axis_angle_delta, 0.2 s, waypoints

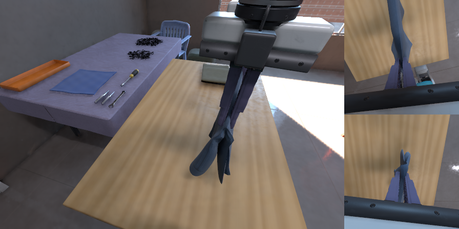R 564 -92 309, 0 0 -100, -23 -97 0, 11. L 374 -48 310, 0 0 -100, -22 -98 0, 7. Base. Head 11 42. Camera 153 16 507, 73 14 -67, 19 -98 0

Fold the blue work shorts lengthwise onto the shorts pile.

right position: 0.0 0.0 0.1; rotation: -0.06 -0.97 -0.24 0.3; gripper: 0.6
left position: -0.2 0.0 0.1; rotation: -0.22 0.62 -0.75 0.6; gripper: 0.4
base: -1.1 0.1 -5.5
